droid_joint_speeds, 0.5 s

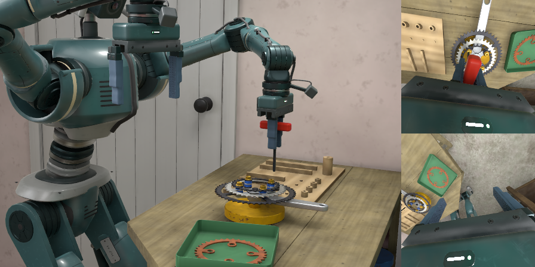R joints 147 57 -129 83 -63 105 -138, 436 -400 1206, 0 1 -100, -39 -92 0, 110. L joints 113 20 -113 81 113 -80 49, 513 83 1034, 0 1 -100, -10 -99 -1, 18. Torso joints 405. Base. Camera 945 -1261 1339, -42 89 -20, 90 43 1

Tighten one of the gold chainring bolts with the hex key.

[0.00, 0.00, 0.00, 0.00, 0.00, 0.00, 0.00, 0.00, -0.02, -0.02, 0.00, -0.02, 0.01, 0.00, 0.02, 1.00, 0.000, 0.000, 0.000, 0.000]
